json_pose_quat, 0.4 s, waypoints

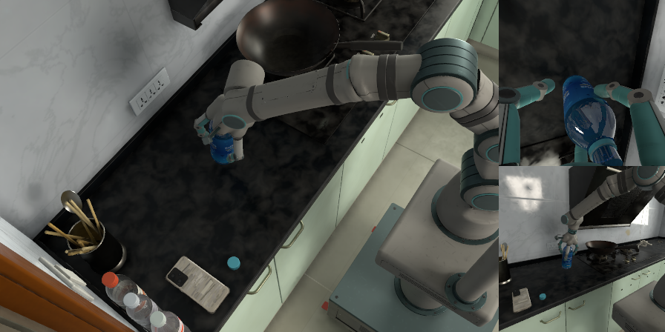R 653 182 949, 34 11 -94, 84 -49 24, 89, tips 0 -64 179, 34 15 177, -54 29 179. Camera 59 656 2047, 37 -35 -86, -80 -60 -10
{"arm": {"position": [0.653, 0.182, 0.949], "rotation": [0.040, 0.845, 0.503, 0.174], "gripper": 0.089, "thumb": [0.000, -0.064, 0.179], "index": [0.034, 0.015, 0.177], "middle": [-0.054, 0.029, 0.179]}}

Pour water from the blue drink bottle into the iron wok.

{"arm": {"position": [0.653, 0.182, 0.950], "gripper": 0.074, "thumb": [0.000, -0.063, 0.179], "index": [0.027, 0.015, 0.175], "middle": [-0.045, 0.026, 0.178]}}
